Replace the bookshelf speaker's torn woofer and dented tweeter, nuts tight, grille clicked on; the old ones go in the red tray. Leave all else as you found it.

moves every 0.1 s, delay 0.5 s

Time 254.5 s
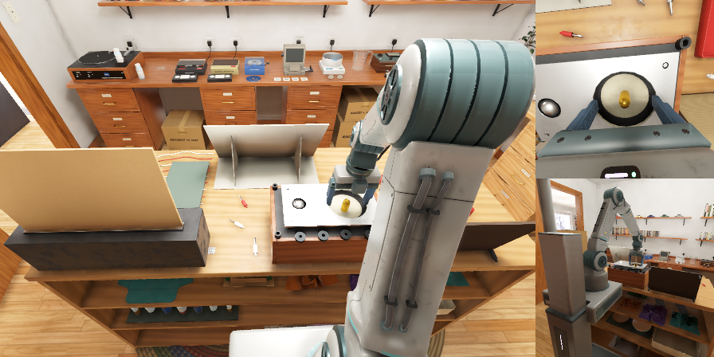C544 R554643374499600500600501502097e538528312 E497545

R500505501
R500502501
hold
hold
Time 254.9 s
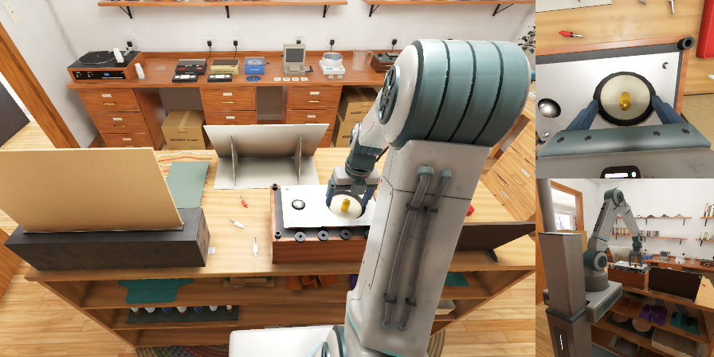C544 R554645374499600500600501502097e538529314 E497545

hold
hold
hold
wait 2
R500501502500500501490
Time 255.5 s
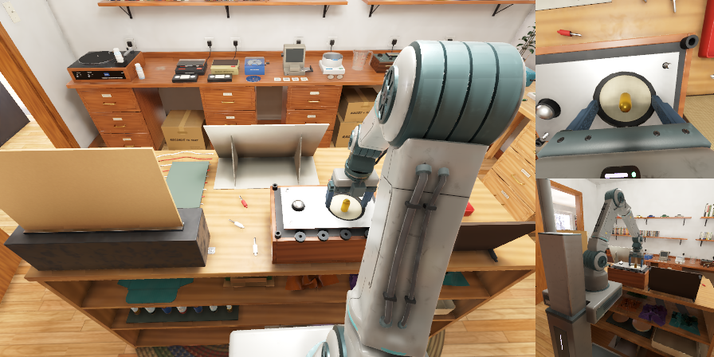C544 R554646374499600500600501502097e538530315 E497545

R500501502500500501490
R500501502500500501490
R500502501500500500494
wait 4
R500487502
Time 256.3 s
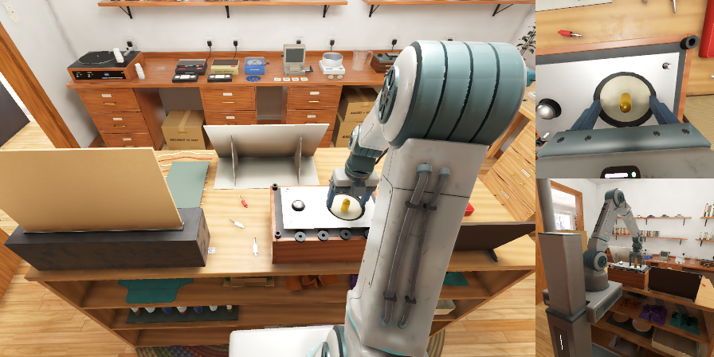C544 R554646374498600500600502502087e538530315 E497545

R497475502500500500462
R489471503
R478479503
R461489506499499500500
R447497507499498500500
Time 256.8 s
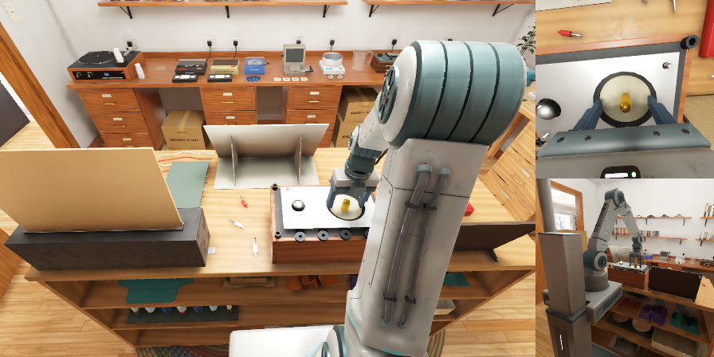C544 R554646374498600500600502502081e538530315 E497545

R437500508500498500500
R437501508500498499500
R447501507
R461502506500499500500
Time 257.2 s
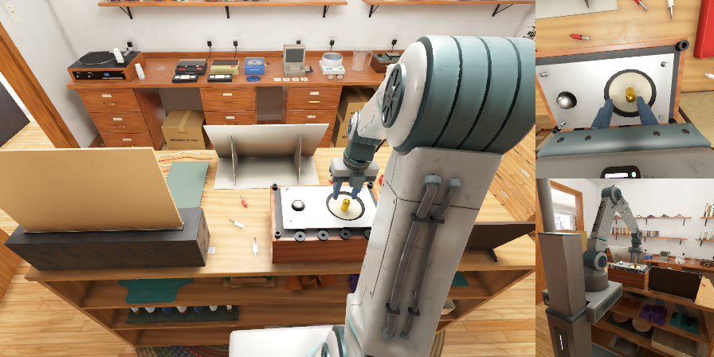C544 R549636375498600500600502502043e536527309 E497545

R479501504
hold
hold
hold
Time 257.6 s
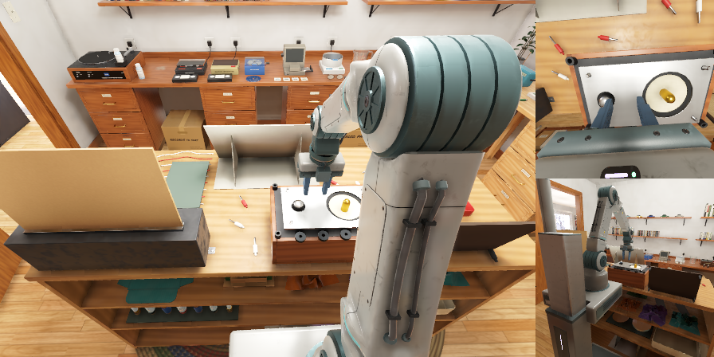C544 R527635377499600500600501504043e529527309 E497545

hold
B498500495
B492500481
B485501462
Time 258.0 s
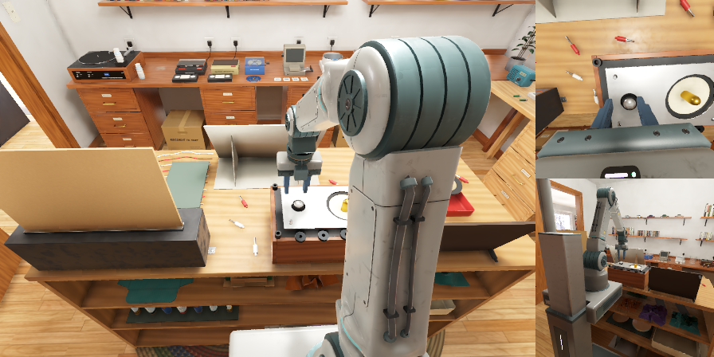C544 R516635378500600500600500505043e526527310 E497545

R502501501 B478501444
B475502437
B475501440
B480501452
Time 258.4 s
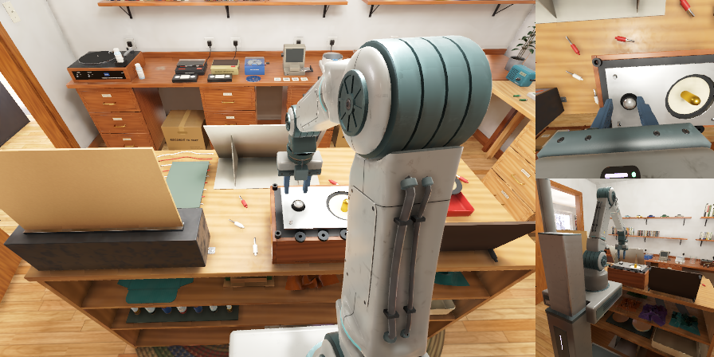C544 R517635378499600500600501505043e526527310 E497545

B488501471
R499502502 B493500493
R498502502 B489500518
B479499540
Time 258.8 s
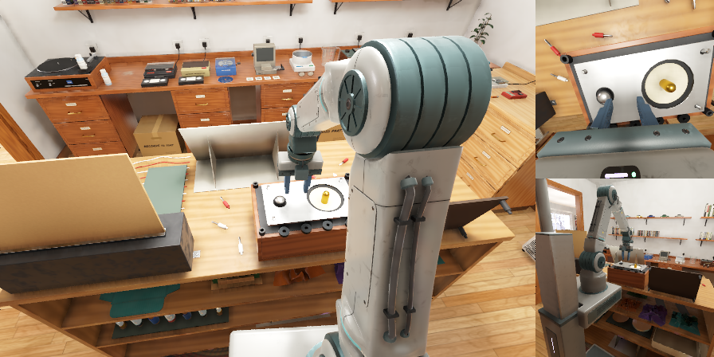C544 R517635378499600500600501505043e526527310 E497545

R498500498 B468499556
R499500499 B464498562
B467498556
B476499541
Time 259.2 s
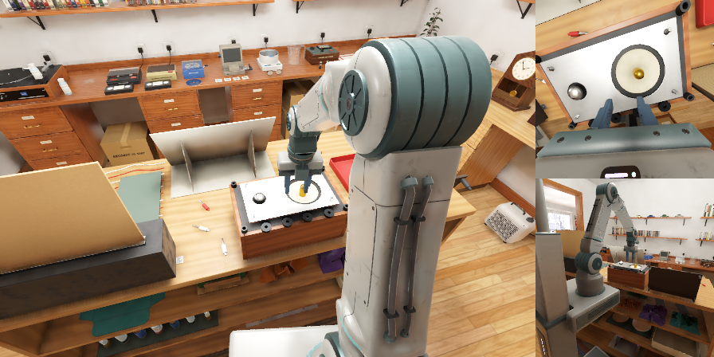C544 R517635378499600500600501505043e526527310 E497545

B489500518
hold
R503495493
R502498497
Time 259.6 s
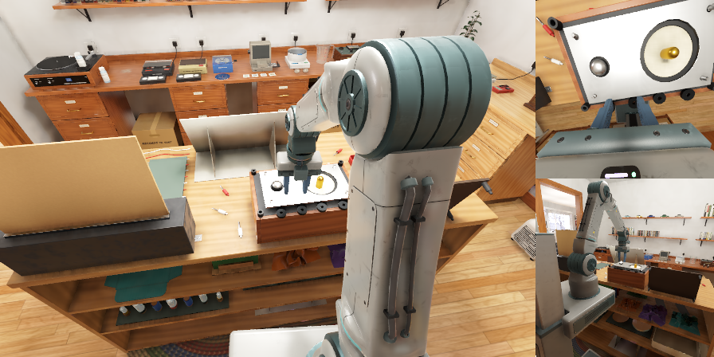C544 R516635378499600500600501505043e526527310 E497545

hold
hold
hold
R501502499 B500500500
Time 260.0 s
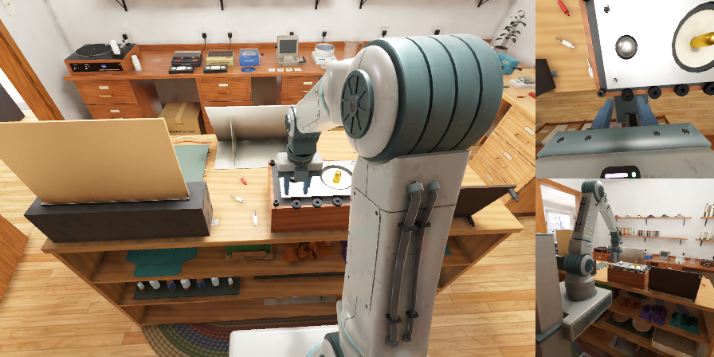C545 R517635374500600500600500505043e527526303 E497545

R500505499
R501505499
R500503499
hold
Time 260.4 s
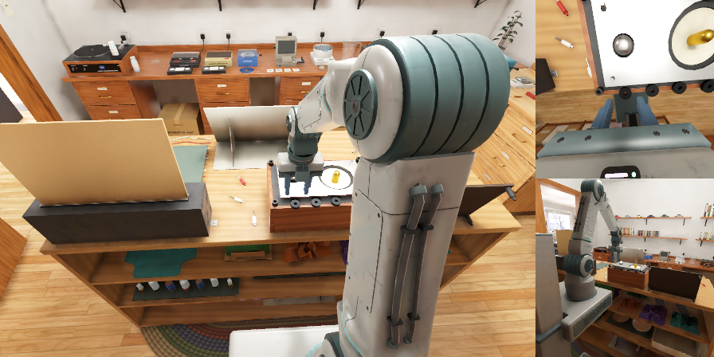C545 R517635374499600500600501505043e527526303 E497545

R500501500
hold
hold
hold
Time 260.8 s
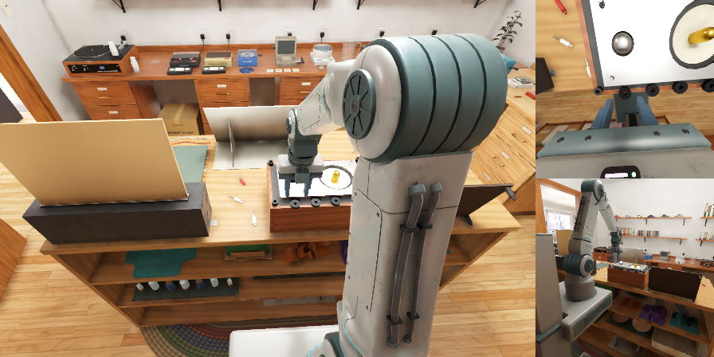C545 R517636374499600500600501505043e527526303 E497545

hold
hold
R500499499
R500499498
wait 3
R500513500
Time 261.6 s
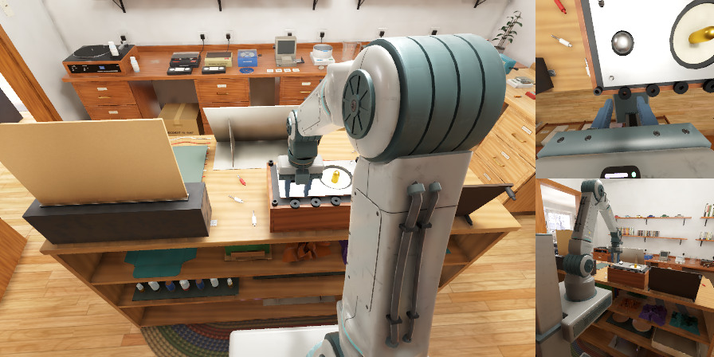C545 R517637374499600500600501505043e527526303 E497545

R500526500
R499533500
R500528501
R500517500
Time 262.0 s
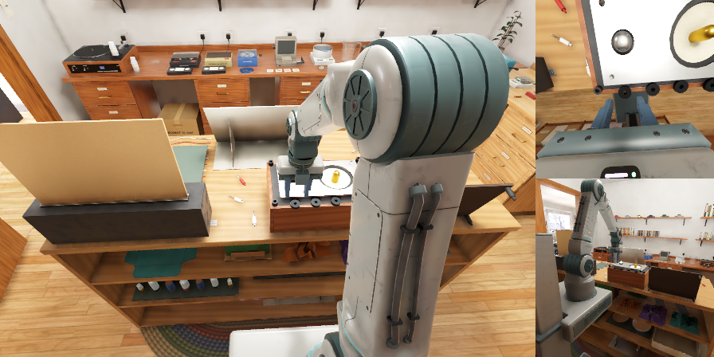C545 R517636373499600500600501505043e527526303 E497545

hold
hold
hold
R500500500500500500460
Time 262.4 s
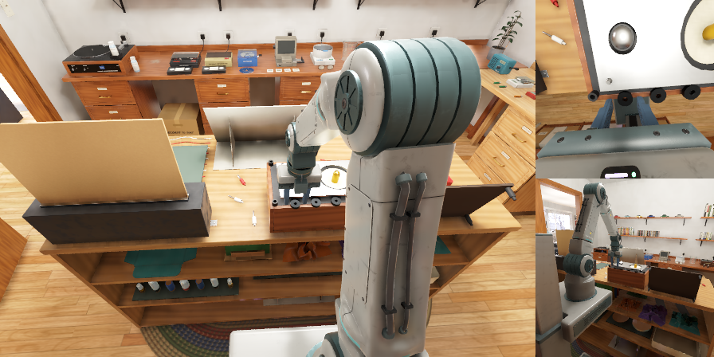C545 R517646373499600500600501505043e526528308 E497545

R500500500500500500460
R500500500500500500469
hold
hold
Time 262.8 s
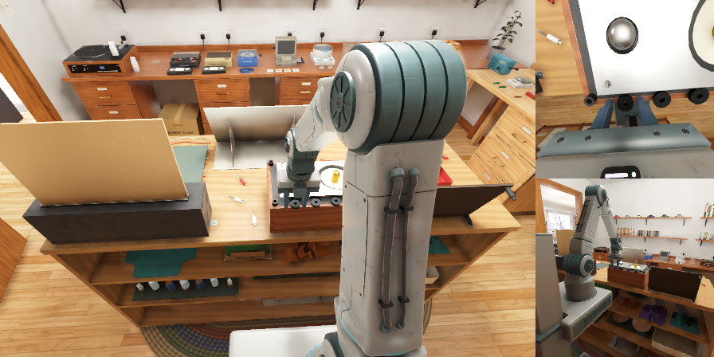C545 R517649373499600500600501505043e526529311 E497545

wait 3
R501485500
R501472500
R500467500500496500500
R499475500500491500500
R498486503500478500500
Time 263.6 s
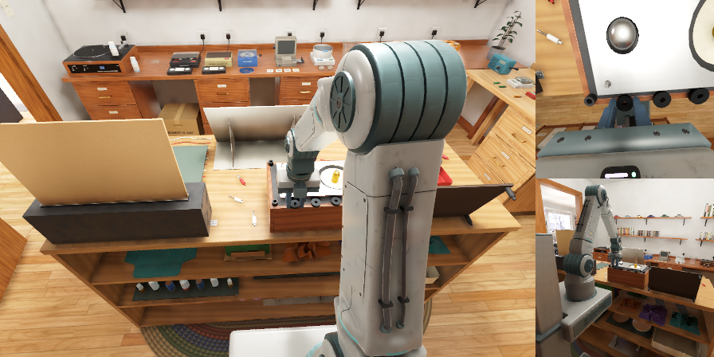C545 R517649373499600500600501505029e526529311 E497545

R498495503500465500500
R497499504500452499500
R497500505501443499500
R496500506501438500500
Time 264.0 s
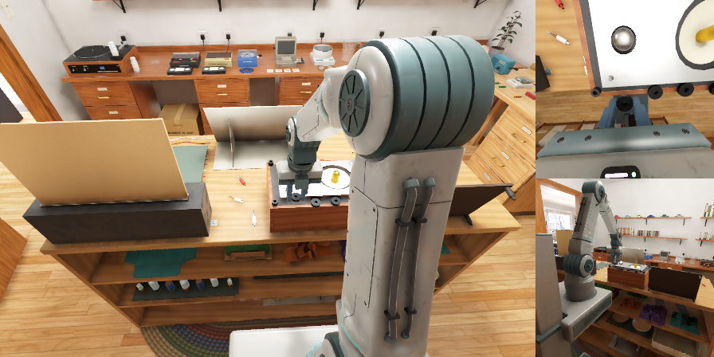C545 R517639374499600500600501508029e526527306 E497545

R497501505501437500500
R497501505500438499500
R496500505501438499500
R496499506501437499500
